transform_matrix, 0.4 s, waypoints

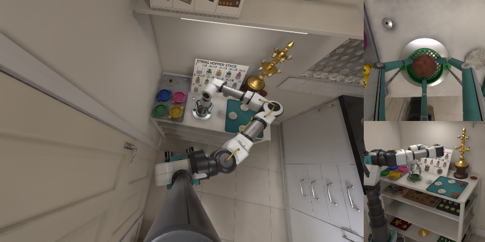R 456 -262 40, 0 0 -100, -79 -61 0, 75, tips 0 -43 200, 39 21 199, -38 22 199. Base. Camera 50 -18 1015, 33 -5 -94, -17 -99 0
matrix: 0.613 -0.790 -0.001 0.456 -0.790 -0.613 0.001 -0.262 -0.001 0.000 -1.000 0.040; gripper: 0.075; thumb: 0.000 -0.043 0.200; index: 0.039 0.021 0.199; middle: -0.038 0.022 0.199
base: 0.000 0.000 0.000

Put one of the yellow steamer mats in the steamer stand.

matrix: 0.620 -0.784 0.003 0.457 -0.784 -0.620 0.004 -0.260 -0.001 -0.004 -1.000 0.199; gripper: 0.077; thumb: 0.000 -0.044 0.199; index: 0.039 0.022 0.199; middle: -0.039 0.022 0.199
